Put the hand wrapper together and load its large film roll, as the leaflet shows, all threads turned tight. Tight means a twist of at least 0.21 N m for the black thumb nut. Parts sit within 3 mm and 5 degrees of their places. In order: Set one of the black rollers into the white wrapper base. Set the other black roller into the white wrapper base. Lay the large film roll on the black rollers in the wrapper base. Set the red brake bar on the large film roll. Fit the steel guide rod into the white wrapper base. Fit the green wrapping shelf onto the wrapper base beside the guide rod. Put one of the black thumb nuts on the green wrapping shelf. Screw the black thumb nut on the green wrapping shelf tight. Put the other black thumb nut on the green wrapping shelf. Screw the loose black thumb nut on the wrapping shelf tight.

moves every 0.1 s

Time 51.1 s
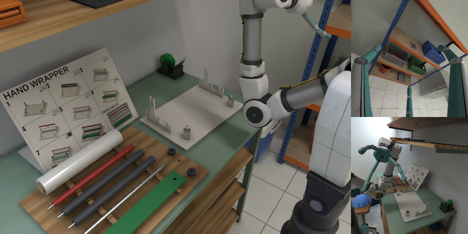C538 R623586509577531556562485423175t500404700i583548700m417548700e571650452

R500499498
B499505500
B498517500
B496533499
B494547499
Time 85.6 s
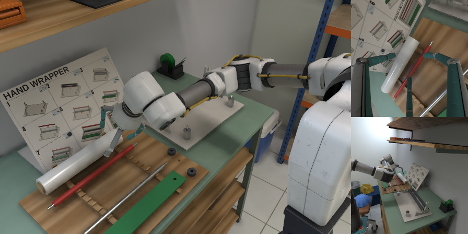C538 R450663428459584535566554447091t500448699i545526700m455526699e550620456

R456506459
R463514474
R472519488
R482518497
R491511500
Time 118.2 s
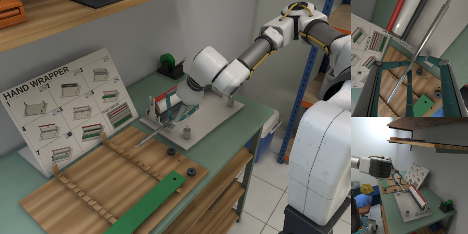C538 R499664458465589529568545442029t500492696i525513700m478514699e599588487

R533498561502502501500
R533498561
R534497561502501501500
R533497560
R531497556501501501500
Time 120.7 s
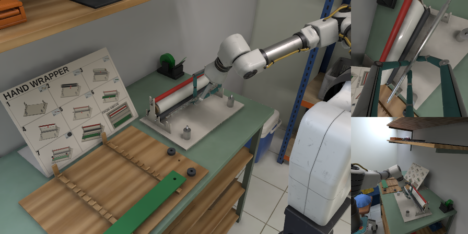C538 R521673501464587533563549440029t500492696i525513700m478514699e636590485

R501526498
R500522498
R500518498
R500512498
R500507499
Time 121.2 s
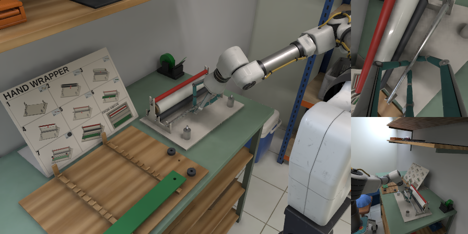C538 R522682501464587533563549440029t500492696i525513700m478514699e635594485

hold
hold
hold
hold
R500499498t500504499i498500500m501499500
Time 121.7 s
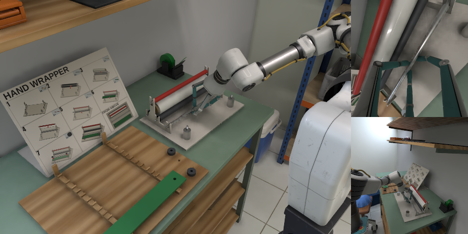C538 R521683501464587533563549440029t500492696i525513700m478514699e635595485

R500498498500500499500t500499500i500501500m500500499
R500498498499500499500i501500500m499500500
R500497498t500498500i502499500m498500500
R502492496499500499500t500498500i503500500m497500500
R505486494t500498500i504501500m496500500
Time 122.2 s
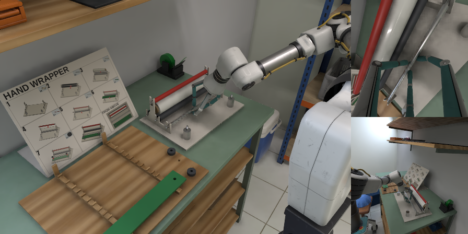C538 R522683500465588532563548439034t500489696i527515700m476516699e635594485

R509476489499500499500t500485502i508504500m491503500
R510469483499500498500t500477503i512507500m487506500
R507465470498500497500t500474503i514509500m486508500
R502466459497500496500t500477501i514509500m486508500
R492474447496499495500t500482500i512507500m488507500e479487505
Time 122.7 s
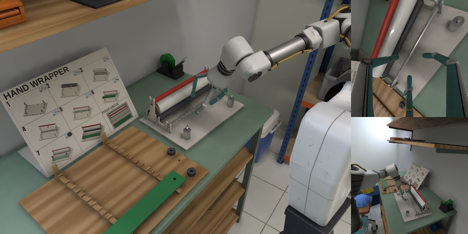C538 R524671490467589530565545438085t500455699i545526700m457525700e637590485

R483483440496499494500i506504500m493504500e464489508
R476492436495499494500i501501500m499501500e452491509
R473496435495499494500i497499499m502499500
R472498434495499494500i496498500
R472498434495498493500
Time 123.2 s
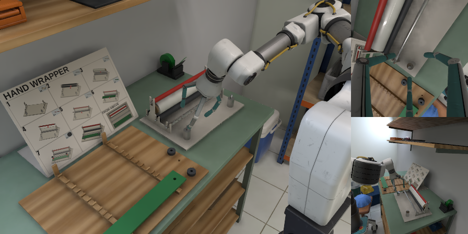C538 R515668465474594524569535437092t500448699i546527700m454527700e617587488

R472499433495498494500i499499500
R472499433495498494500
R472499433495499494500
R472499434495499494500
R472499434494499494500
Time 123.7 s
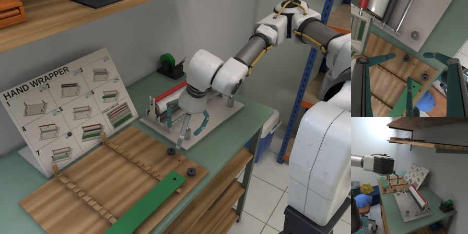C538 R505669438482597517573525436092t500448699i545526699m454527700e589586485

R472499434494499494500e438498479
R472499434495499494500
R471498434495498494500
R472499433495498494500
R472499434494498494500
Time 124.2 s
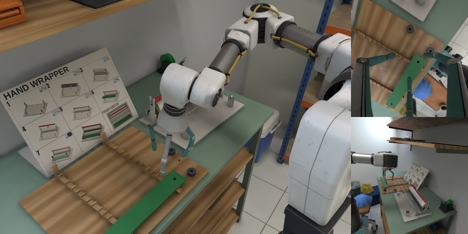C538 R494669412490599510576514436092t500448699i545526699m454527700e563586474

R472499434494499495500
R472499435495499495500
R473499437495499495500
R476500443496499495500
R481506454496499496500
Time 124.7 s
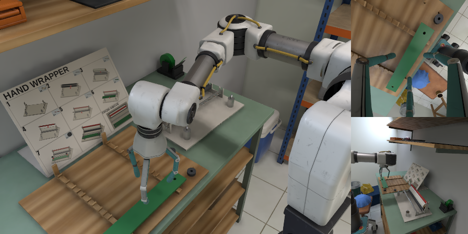C538 R484669387498600503577504437092t500448699i545526699m454527700e543589458

R486511466497499497500
R492512480
R496509490
hold
hold
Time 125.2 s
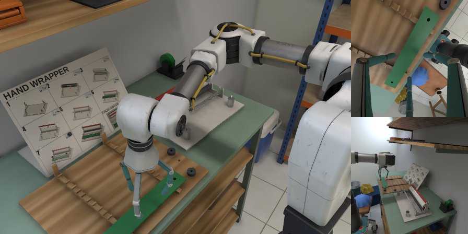C538 R481673380500600501578501437092t500448699i545526699m454527700e538592452

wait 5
R501500499
hold
hold
R500499499
hold
hold
R500509499
R500518499499500500500
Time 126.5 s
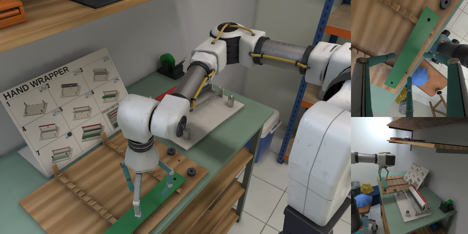C538 R481674381500600501578501437092t500448699i545526699m454527700e538592452

R500528499
R499531499
R499529499
R500524499
R500517499
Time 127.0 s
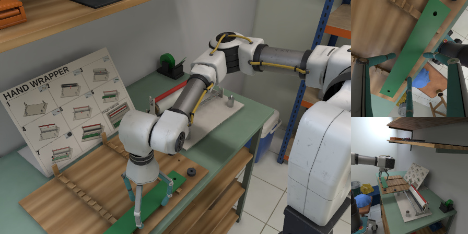C538 R481685381500600500578500437092t500448699i545526699m454527700e538599451

R500510499
hold
hold
hold
hold
Rt500512500i489494500m511494500
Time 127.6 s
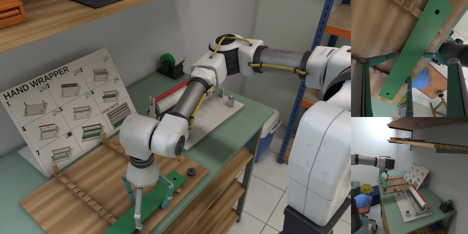C538 R481687381500600500578500437091t500449699i545526699m455526700e538601451

Rt500511501
Rt500516498
Rt500516498i494496500m505496500
Ri493494499m507493499
Ri491489499m508489499
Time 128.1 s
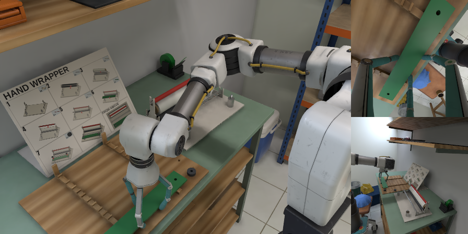C538 R481687381500600500578500437072t500460699i536525700m463524700e539600451

Ri490485498m509485498
Ri492483498m508483498
Ri492483498m508483498
hold
hold
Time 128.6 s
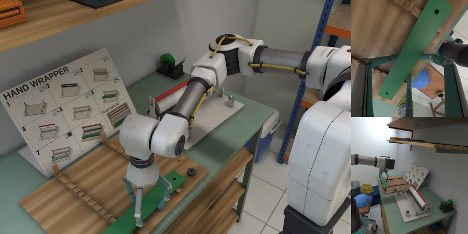C538 R481687381500600500578500437071t500456700i536520700m464519700e538600451

R500492499e499492501
R500483499
R501471501
R504462505
R511459519
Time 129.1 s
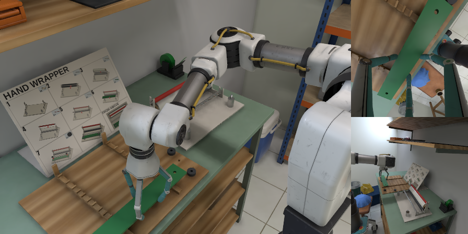C538 R481679382500600500578500437071t500456700i536519700m464519700e539596452

R518461533
R526472548500501499500
R531484558
R534493563
R536497564500501500500
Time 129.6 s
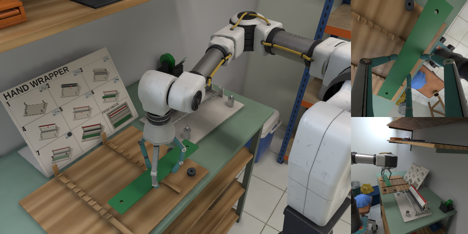C538 R492670403500600499577500436071t500456700i536519700m464519700e553590467

R536499564e561495539
R536499564e563495535
R535499564501501500500e564494531
R535498564e564496526
R535499565501501499500e564495522
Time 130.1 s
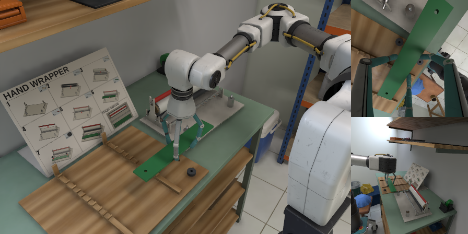C538 R506670429499600499576500435071t500456700i536519700m464519700e578588481

R535499565501501499500e564496518
R535499565e565496515
R535499564500501500500e564496511
R536498564500502500500
R535498564
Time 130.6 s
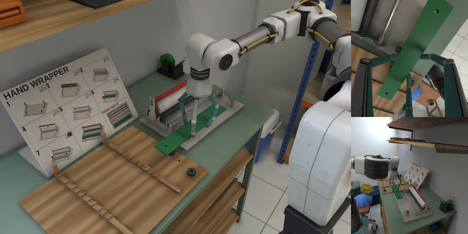C538 R520670456499600499575500434071t500456700i536519700m464519700e604586487

R535498564
R534498563501501500500
R532498559
R529499553e537498496
R524501543501501499500e527498497
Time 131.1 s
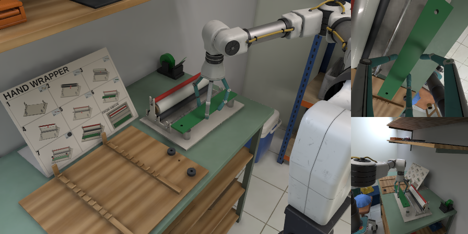C538 R533670480499600499575500433071t500456700i536519700m464519700e623586487

R518503532
R511504519
R505503509501500500500
hold
hold
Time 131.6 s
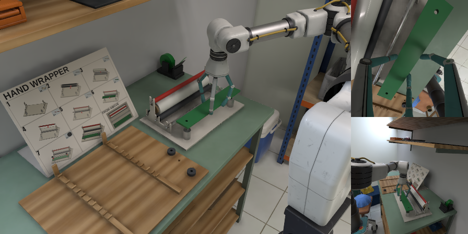C538 R537672487500600500574500433071t500456700i536519700m464519700e628586487

hold
hold
R502503497501500501500
R503506495
R504507496
R502505497
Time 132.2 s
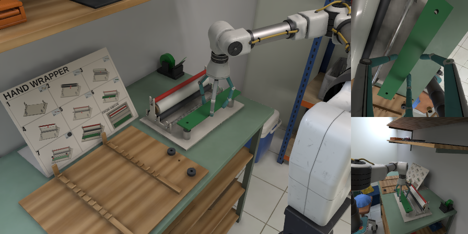C538 R537674487499600501574501433071t500456700i536519700m464519700e629587487

hold
hold
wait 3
R499499498
R499502498
R499504498
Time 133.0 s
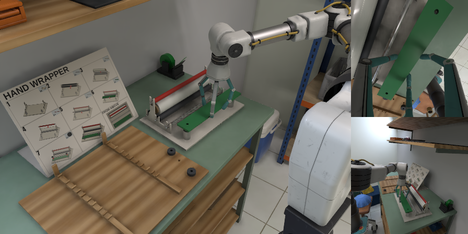C538 R537675487499600501574501433071t500456700i536519700m464519700e629588487

R500506498
R500507498
R500508498
R500508499
R500506499
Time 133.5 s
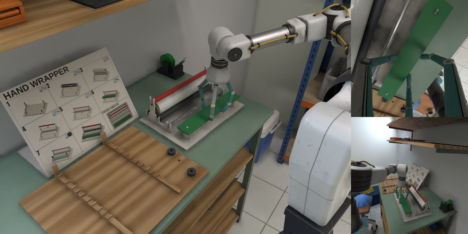C538 R537679487499600500574501433071t500456700i536519700m464519700e628589487

R500504499
hold
hold
hold
R500500499t500508499i500501500m501501500
R500500499499500499500t500501500i500500501m500500501
